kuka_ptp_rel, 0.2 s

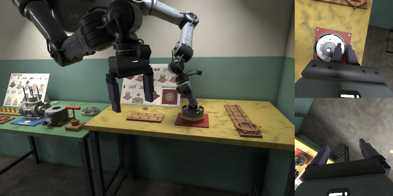R joints 39 -17 -2 66 -34 -109 -144, 603 -45 275, 2 3 -100, 15 -99 -3, 94. L joints 34 71 -80 114 -39 -57 -26, 358 402 112, 35 30 -89, 69 -72 3, 19. Torso joints 591. Base. Camera 1041 -244 431, -84 46 -29, 49 87 -4

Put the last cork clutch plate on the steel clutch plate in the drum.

R: PTP_REL {A1 -0.10, A2 0.02, A3 0.05, A4 0.15, A5 -0.04, A6 -0.10, A7 -0.04}
L: PTP_REL {A1 1.58, A2 1.46, A3 1.73, A4 -3.53, A5 0.10, A6 5.06, A7 -2.21}
L: GRIP(25.7)
